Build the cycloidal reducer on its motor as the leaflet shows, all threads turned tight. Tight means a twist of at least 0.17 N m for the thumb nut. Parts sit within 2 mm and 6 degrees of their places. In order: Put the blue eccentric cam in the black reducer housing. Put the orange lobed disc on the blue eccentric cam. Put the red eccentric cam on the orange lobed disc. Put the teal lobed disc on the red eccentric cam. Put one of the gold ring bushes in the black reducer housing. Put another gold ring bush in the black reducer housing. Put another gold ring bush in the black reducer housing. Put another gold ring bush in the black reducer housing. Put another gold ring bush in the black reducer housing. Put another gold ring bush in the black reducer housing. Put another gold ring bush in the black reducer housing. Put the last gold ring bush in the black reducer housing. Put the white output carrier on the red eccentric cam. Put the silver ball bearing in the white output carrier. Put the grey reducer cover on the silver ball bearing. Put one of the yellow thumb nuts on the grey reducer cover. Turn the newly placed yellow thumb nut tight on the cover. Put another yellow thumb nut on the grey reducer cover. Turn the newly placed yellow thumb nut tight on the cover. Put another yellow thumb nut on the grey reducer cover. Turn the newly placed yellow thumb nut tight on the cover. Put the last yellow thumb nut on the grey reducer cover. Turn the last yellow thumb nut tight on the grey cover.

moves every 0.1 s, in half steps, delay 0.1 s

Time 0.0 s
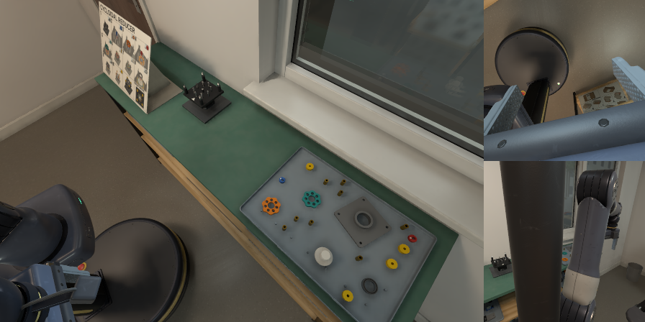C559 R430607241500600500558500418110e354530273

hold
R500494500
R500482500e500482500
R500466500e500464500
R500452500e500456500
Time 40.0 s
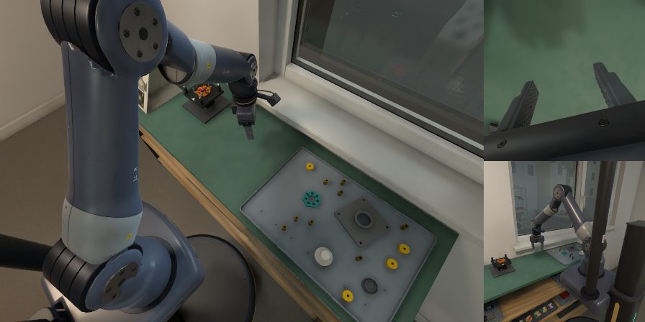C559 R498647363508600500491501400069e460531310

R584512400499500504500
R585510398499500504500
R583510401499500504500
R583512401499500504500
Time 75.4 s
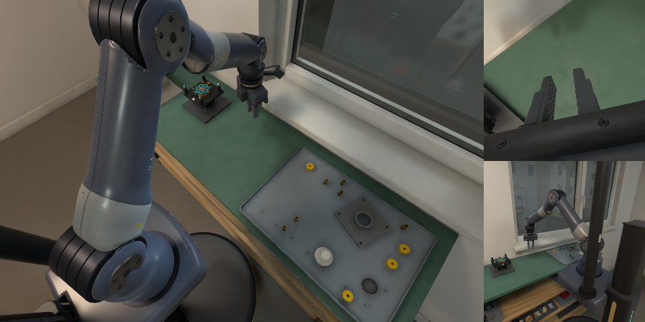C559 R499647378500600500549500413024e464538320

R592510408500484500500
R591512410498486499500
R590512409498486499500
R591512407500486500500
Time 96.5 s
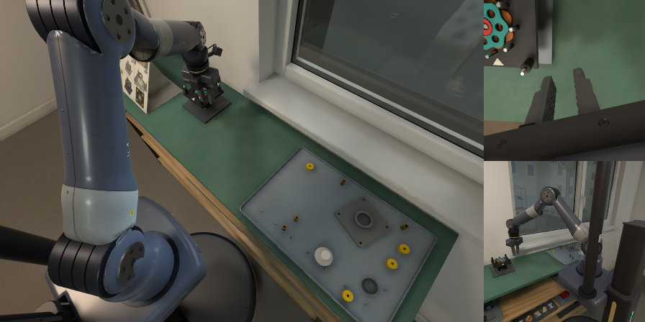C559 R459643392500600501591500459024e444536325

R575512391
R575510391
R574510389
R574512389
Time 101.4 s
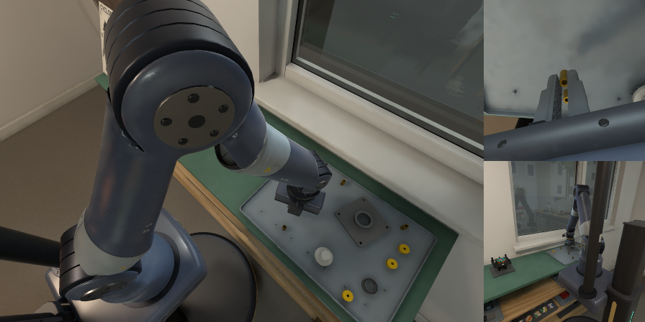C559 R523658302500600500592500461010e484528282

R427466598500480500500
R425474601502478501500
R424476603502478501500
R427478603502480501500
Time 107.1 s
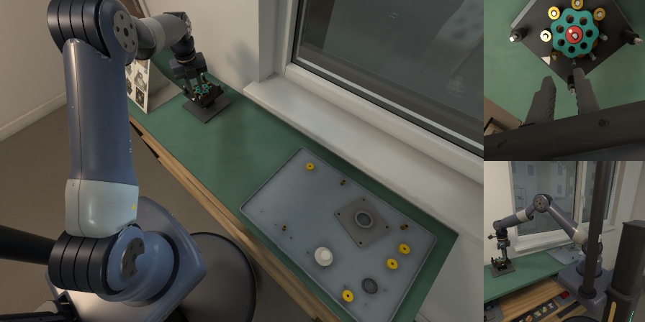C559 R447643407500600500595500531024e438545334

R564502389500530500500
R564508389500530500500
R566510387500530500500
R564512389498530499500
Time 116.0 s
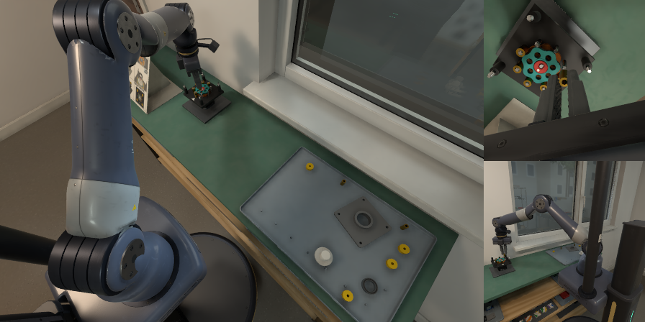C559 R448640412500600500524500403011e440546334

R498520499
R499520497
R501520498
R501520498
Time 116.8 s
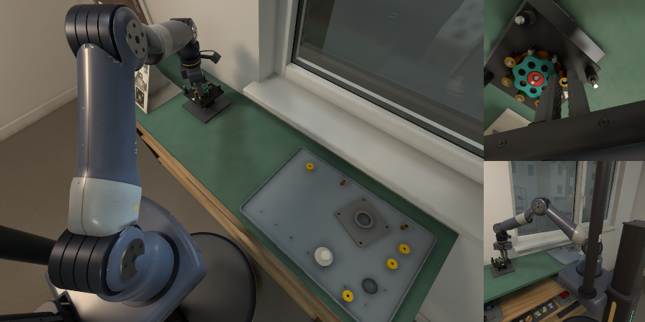C559 R448649412500600500524500403011e440550337

hold
hold
R499498497500500500510
R501498498500500500505
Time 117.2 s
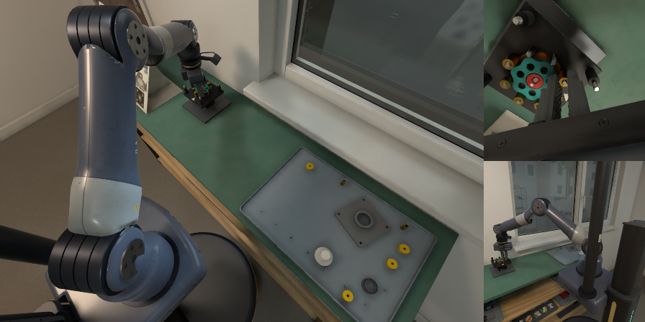C559 R448650412500600500524500403011e440551337

hold
hold
R501488496
R502470494
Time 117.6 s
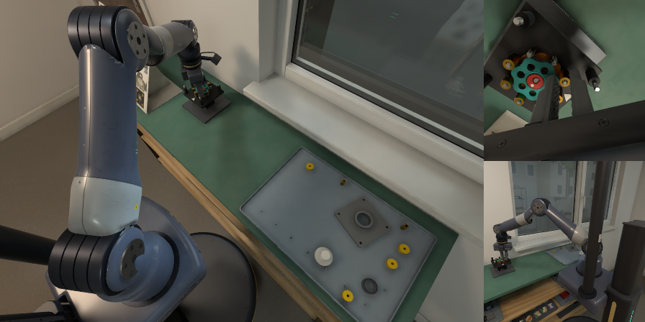C559 R448650412500600500524500403016e440551337

R521456480500500500504
R551456455500498500500
R578468432501494498500
R593486418502492497500
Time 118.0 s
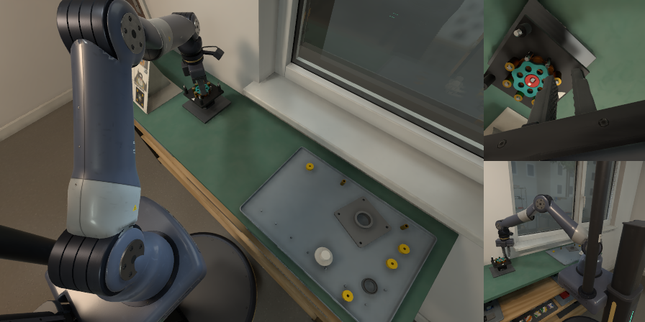C559 R453643407500600500525500403020e442544333

R601500414501490496500
R602506412501488496500
R601508414501488496500
R601508414501488496500
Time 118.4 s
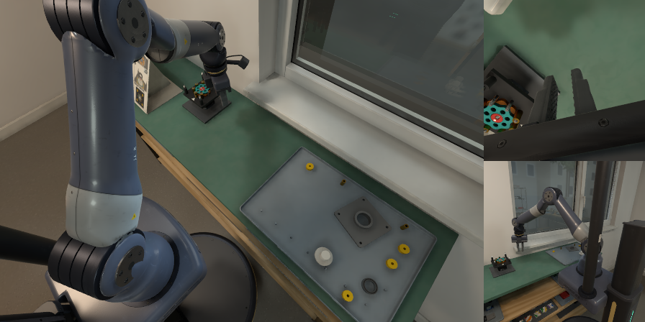C559 R475642390503600501532501405020e451535322

R601508414501488496500
R602508412501488496500
R602508412501488496500
R601508414502490494500
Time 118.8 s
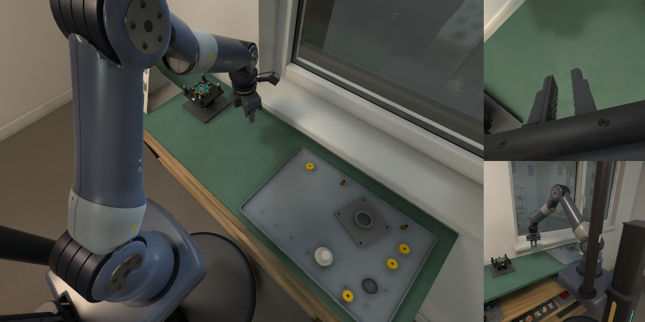C559 R497644371505600503541500409020e461531313

R602508415502490494500
R602508415501488496500
R601510414501488496500
R601508414502488494500
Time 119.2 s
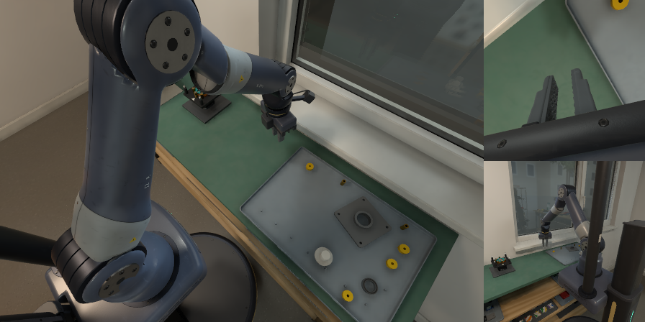C559 R519646353508600505548500413020e472530304

R601508414502488497500
R599508416502490497500
R601508417502490494500
R602508415502488494500
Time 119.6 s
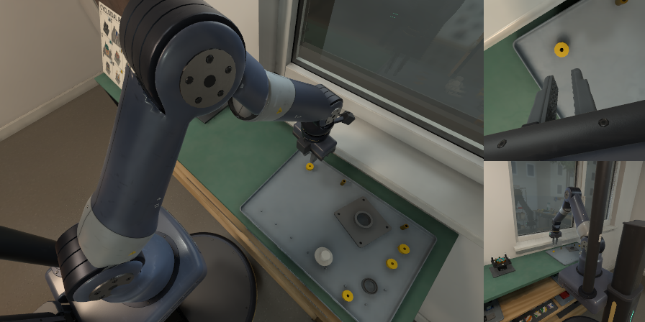C559 R542648334510599508556501417020e483533295

R601508414502488497500
R599508416502488497500
R599508416503488495500
R599508416503490495500
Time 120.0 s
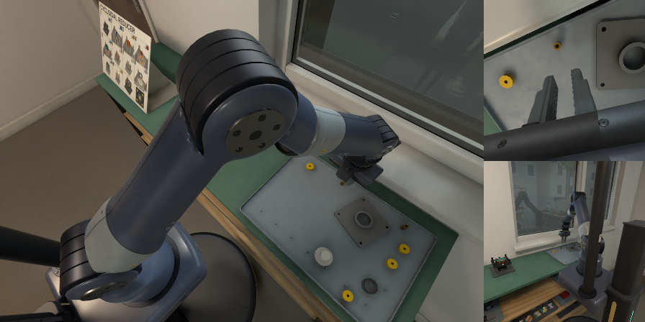C559 R564651316512599511563501423020e495539285

R601510414502490494500
R599510416501488496500
R594516424502490497500
R584524434502494497500
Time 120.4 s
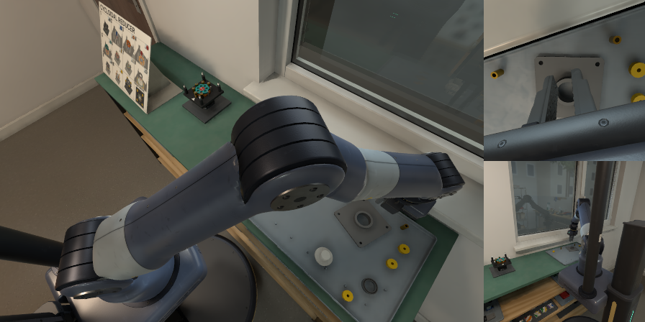C559 R586653298514598513570500428020e507551275

R562530453
R532528478
R512518496
R503506499
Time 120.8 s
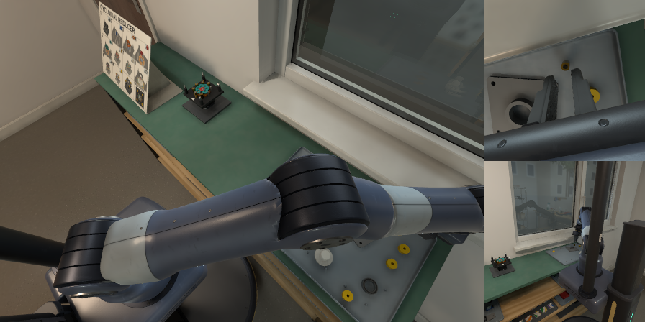C559 R600659287514598515572500431020e515566270

hold
R497498501
hold
hold
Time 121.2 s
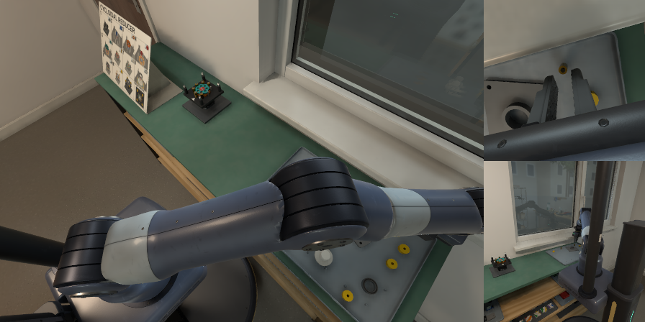C559 R601660287515598515572500430020e516567270

hold
R496498502
hold
hold
hold
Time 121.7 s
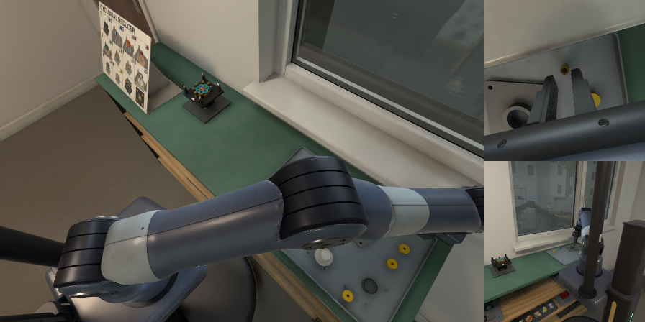C559 R600660288515598515572500430020e515566270

R502516504
R505532506
R505534506
R502522504
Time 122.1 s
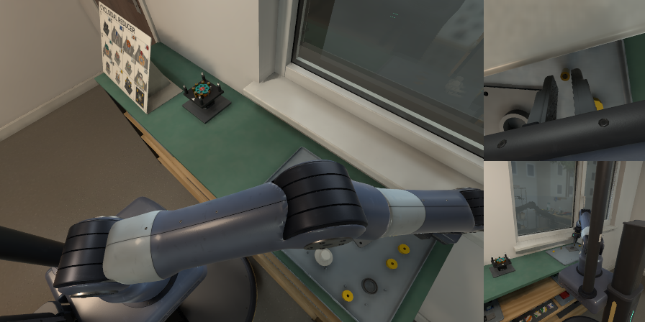C559 R601665289514598515572500430020e517570271

R501510503
R500502500
hold
R498498499500500500480
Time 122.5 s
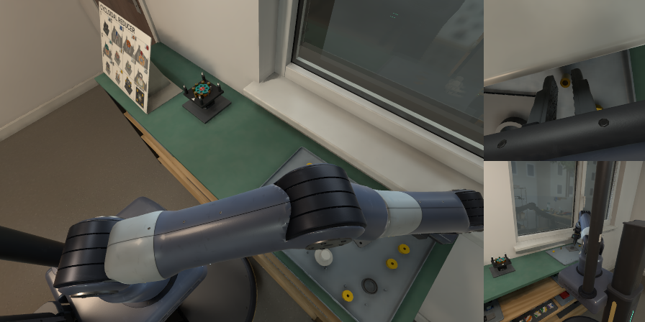C559 R602668289515598515572500430020e517573271

hold
hold
hold
hold
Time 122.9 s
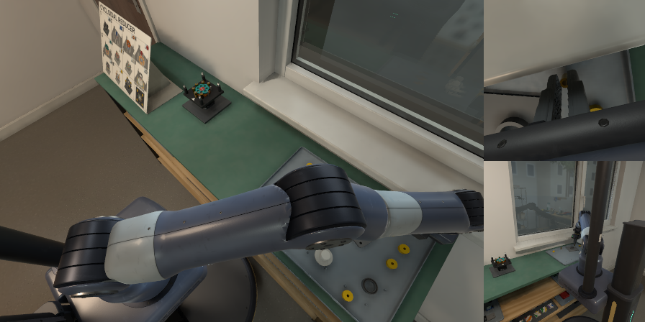C559 R602668289514598515572500430010e518573271

hold
R492476497
R483454500
R456442521
R427444549
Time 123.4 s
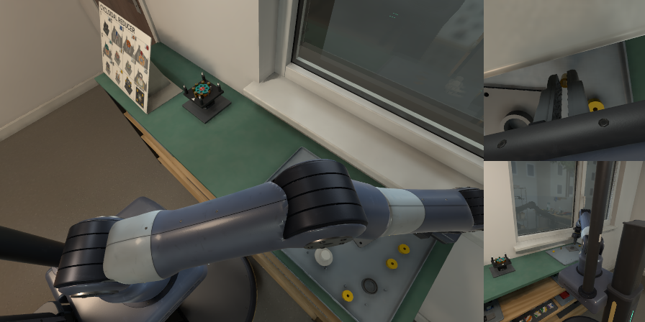C559 R601663289515598515572500430010e516568271

R408454570
R401470580
R401478584
R401480584
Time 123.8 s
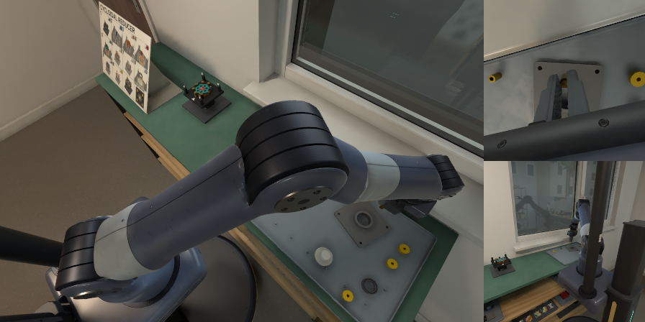C559 R583654303515598515572499430010e505549278

R399480586
R401482584
R401482584
R401482584
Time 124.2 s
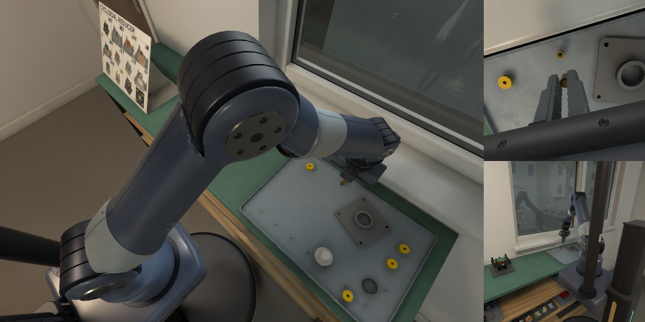C559 R561650322515598514572499430010e492537287

R401482584
R401482584
R402482583
R401480584
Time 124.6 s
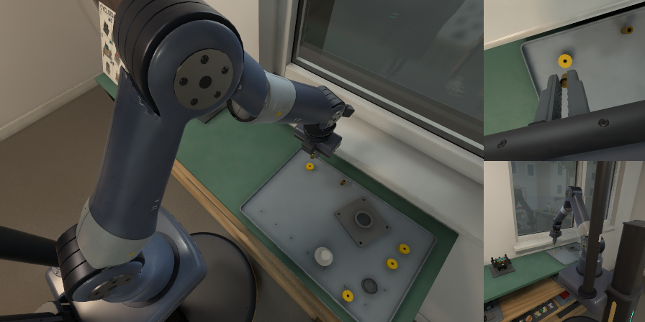C559 R539646341515598514572499430010e480531296

R402480586
R401482584
R401482584
R403482584
